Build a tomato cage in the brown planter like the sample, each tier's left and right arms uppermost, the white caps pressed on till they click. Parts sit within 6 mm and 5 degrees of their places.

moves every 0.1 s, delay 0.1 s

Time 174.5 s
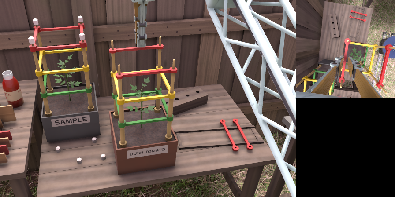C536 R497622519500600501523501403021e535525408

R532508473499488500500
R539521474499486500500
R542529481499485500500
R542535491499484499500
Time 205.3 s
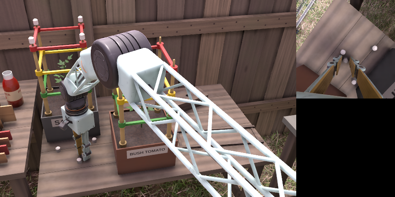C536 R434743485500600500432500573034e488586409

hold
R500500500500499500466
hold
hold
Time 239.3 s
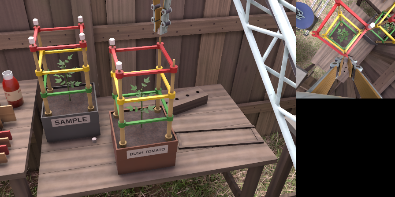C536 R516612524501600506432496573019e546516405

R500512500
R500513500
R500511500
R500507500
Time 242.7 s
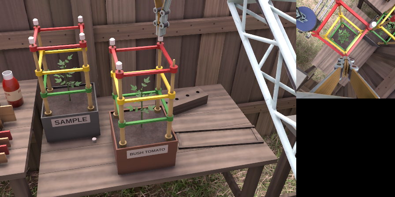C536 R516615524500600501432499573000e546523410

R499492500499500499528
R496481497499501500500
R490474492500504500500
R478485485501509501500
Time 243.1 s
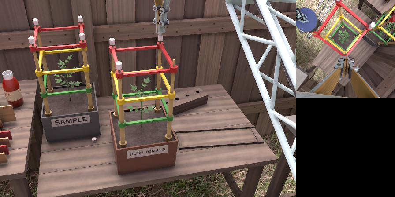C536 R515612524500600500433500574003e546523410

R466498477501512501500
R460504472501514501500
R457505470501516501500
R455504469501516501500
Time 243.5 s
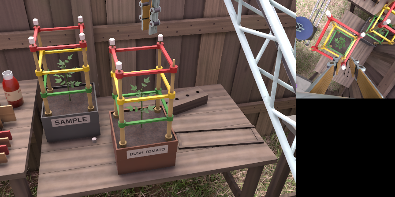C536 R502609516499600502446498584034e540515403

R454503469501516502500
R454504470501516502500
R456508472501517502500
R456514476501518502500
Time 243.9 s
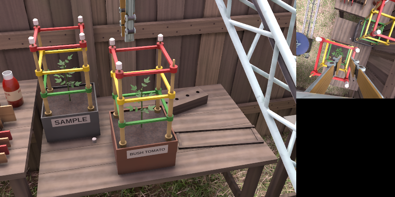C536 R482610504498600504468495595034e531508393

R458519480501518503500
R462527486501518503500
R467534491501518503500
R473539495501518503500
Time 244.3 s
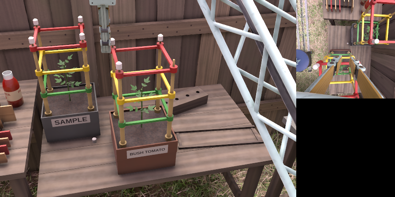C536 R464619496498600507495493600034e521508389

R478543498501518503500
R482546501501518503500
R485549503502518502500
R488551504502518502500
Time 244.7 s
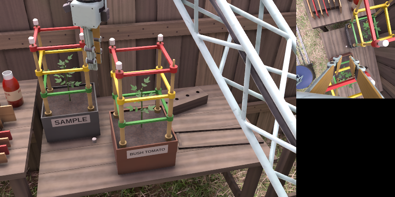C536 R454636495497600509522492597034e514516391

R490551505502518503500
R492552506503518503500
R493553506503518502500
R492553506502519502500
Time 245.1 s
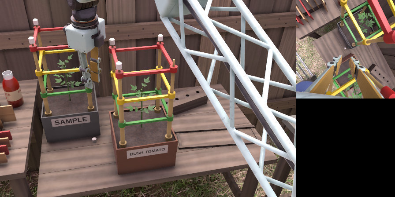C536 R449658497498599512548490587034e508526396

R493554507502519502500
R494554507503518502500
R493553507503518502500
R493552507503518503500
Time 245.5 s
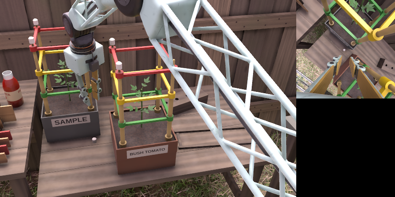C536 R446681500500599514570490570034e502540401

R494553506503518503500
R494552505503518502500
R494551506503518502500
R494552507502517502500
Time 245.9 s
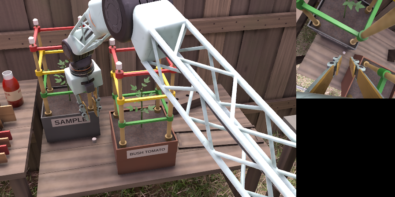C536 R443703503502599516587490548034e497557406

R496551507502516502500
R497547507502513502500
R499539506503508502500
R500527505502504501500
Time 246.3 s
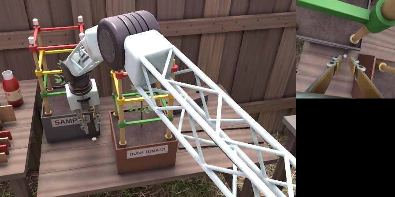C536 R441725505505598517596491526034e492576410

R500517503
R501507502
hold
hold
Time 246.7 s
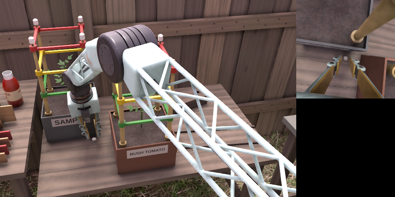C536 R441733507505598518597491522034e492583411

hold
R501511501
R501522503
R501526504
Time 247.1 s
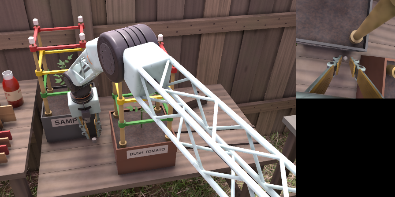C536 R441734507505598518597491522034e492584411

R501519503
R500509502
hold
R500499500
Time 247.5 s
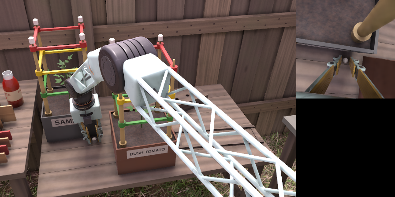C536 R442743508505598518597491522034e492592412

hold
R500500500501500500466
hold
hold
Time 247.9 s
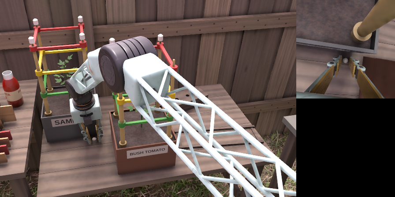C536 R442743508505598519597491522034e491591412

hold
hold
hold
R500499500
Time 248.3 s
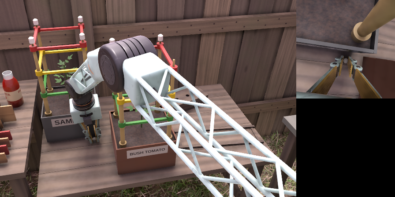C536 R442742508505598519597491522018e491591412

R500488500
R501475499
R503463491
R507460483
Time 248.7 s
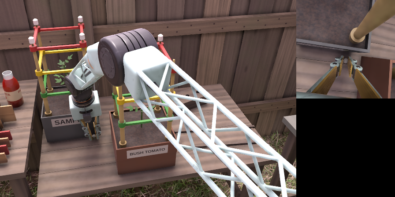C536 R442735508504598520597491522018e492586412

R510458474
R512458469
R513459466
R513459466
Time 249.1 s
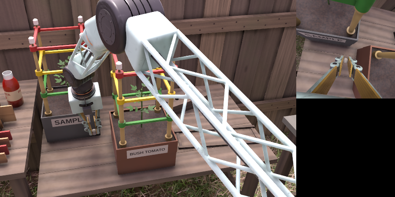C536 R446718496503598522597492522018e494561406

R513458467
R513458467
R513458467
R513458468
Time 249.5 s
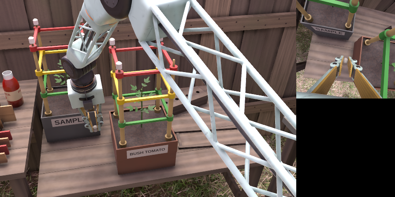C536 R451700482503598521597492522018e497538396

R514458469
R515458469
R516458470
R517458471
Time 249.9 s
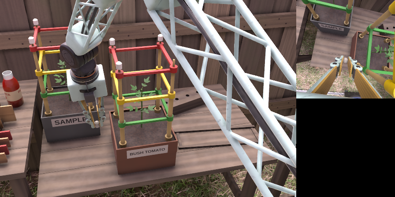C536 R456682468503598521597492522018e502518385

R520458473
R523458476497500499500
R527457481
R530458486
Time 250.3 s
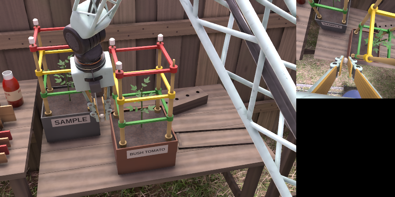C536 R466662455503598520597493523018e513496371

R533459492498501499500
R536459497498501500500
R537461502
R538461507498500500500
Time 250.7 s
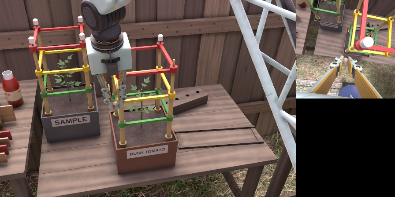C536 R479646452502598520597494522018e524486364

R538463511
R538463515499500500500
R537464519499501500500
R536465522499501500500
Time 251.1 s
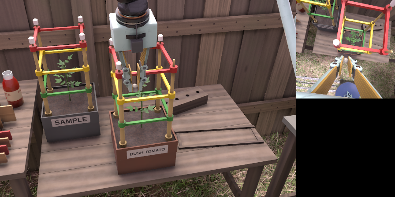C536 R495630456500598518597496523018e538477358

R534468526499500501500
R533469529
R534472532500500501500
R533476534
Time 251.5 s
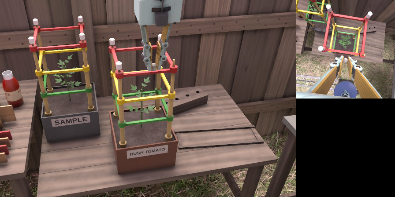C536 R510617467497599517597499523018e549473357

R531483532500500500500
R525490528500500500500
R518496521
R511500514
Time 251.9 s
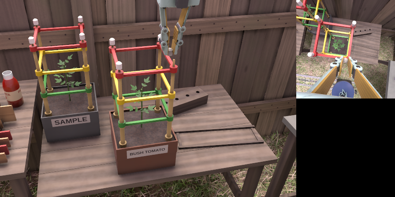C536 R523610479496599516597501523018e556475363

R505502506
R502501502501501500500
R500500500
hold
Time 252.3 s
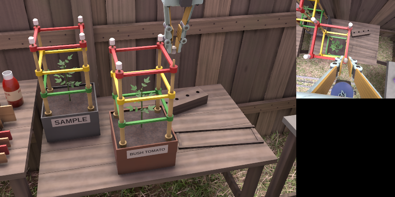C536 R525610481496599517598500522018e557476365

hold
hold
R500500497501500498500
R501500494501500496500
R501499493502500495500
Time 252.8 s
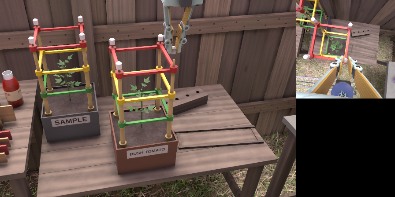C536 R525610480498598517598499522018e556475363

R502500494502500496500
R501502496501500497500
R500504497500500498500
R500507499
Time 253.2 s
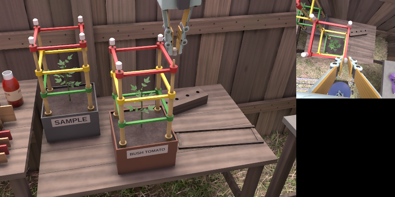C536 R526610478502598519597493522018e555474361

R500508500
R500510500
R500512500
R500513500
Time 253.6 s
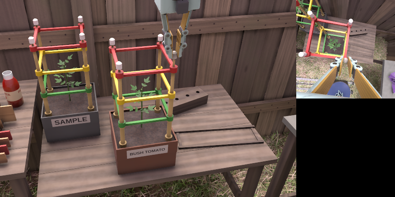C536 R526614478503598519597492522018e554475363

R500512500
R500508500
hold
hold
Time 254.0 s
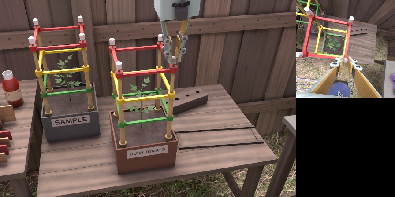C536 R526618478503598519597492522018e554476364

R501502500500500500510
R501502500500500500508
hold
hold
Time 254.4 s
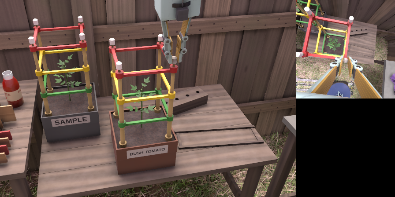C536 R526618478503598519597493522025e554476364

R500498500
R500487499
R500478500499500500500
R500477500496500500500
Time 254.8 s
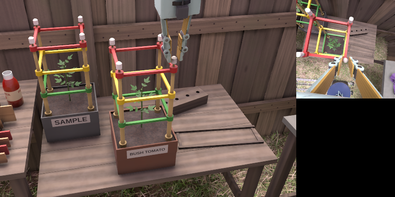C536 R526615478503598519597493522026e554476363

R500485502492500501500
R500494502489500501500
R500500501488500502500
R499508501490500501500
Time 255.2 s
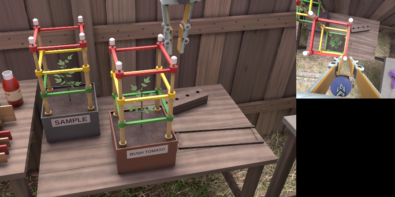C536 R526609478501600508597497523026e555477366

R501512501494500501500
R500509500
hold
hold
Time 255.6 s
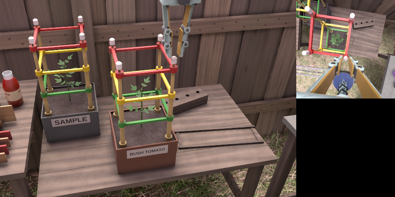C536 R526613478500600500597500523026e555482373

R500500500500500500473
hold
hold
hold
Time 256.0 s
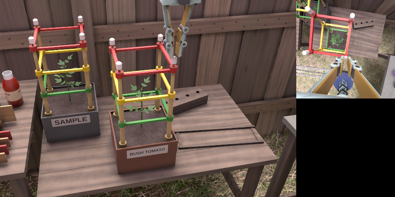C536 R526613478500600500597500523008e555482373

hold
hold
R500501500
R500507500
R500513501
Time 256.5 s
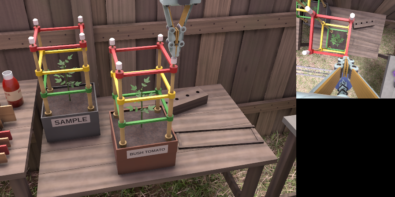C536 R526613478500600500597500523000e555482373

R500516501
R500517500
R500518500
hold
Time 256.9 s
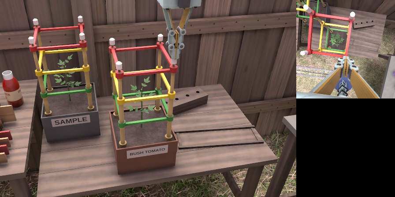C536 R526615478500600501597500523000e555482374

hold
R500507500
R500495499499500500540
R501477497499500500540
R503460492499500500540
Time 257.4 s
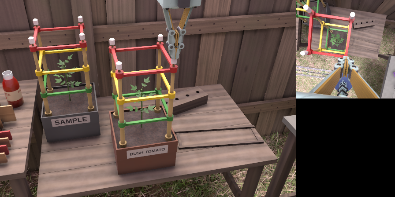C536 R526615478500600501597500523000e555482373

R506459481500500500540
R509467471500500500540
R510474468499500499540
R509480473499500499534
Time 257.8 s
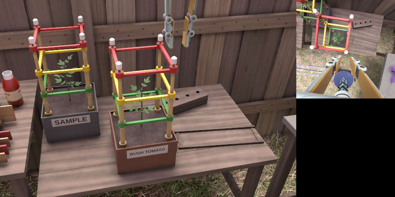C536 R528599471499600501597500523046e558475363

R506488482
R505492487
R502496494
hold
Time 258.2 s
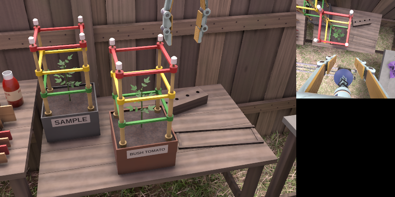C536 R530593462500600501597500523080e560469354

hold
hold
hold
hold
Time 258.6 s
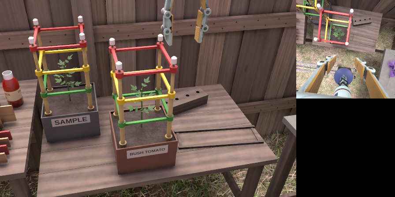C536 R531593461500600500597500523080e560469354

hold
hold
hold
hold
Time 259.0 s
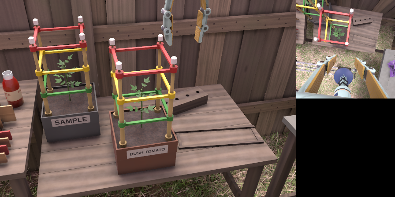C536 R531593461500600500597500523080e560469354

hold
hold
hold
hold
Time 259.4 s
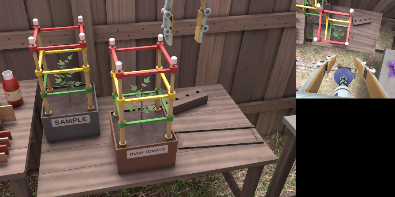C536 R531593461500600500597500523080e560469354

done
